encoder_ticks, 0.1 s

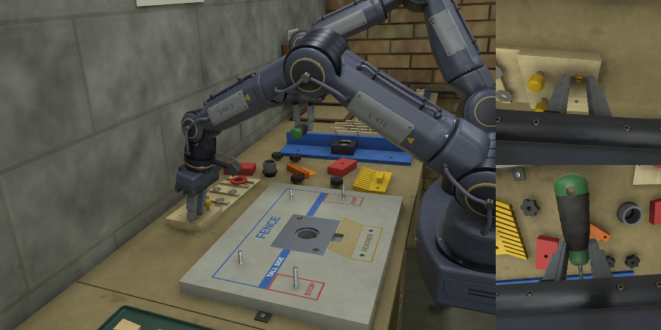R joints -10 29 -1 86 -20 68 106, 504 -193 159, 0 0 -100, 100 1 0, 25. L joints -8 58 -5 61 -20 52 11, 664 158 37, 20 -1 -98, 7 100 0, 22. Torso joints 521. Base. Camera 140 957 503, 40 -85 -35, -91 -41 -6
1940,2382,2032,3032,1815,2827,3257,25,1957,2706,1991,2747,1821,2642,2168,22,521,0,0,2048

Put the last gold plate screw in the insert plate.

1939,2382,2032,3032,1815,2828,3257,0,1957,2706,1991,2746,1821,2643,2169,0,521,0,0,2048
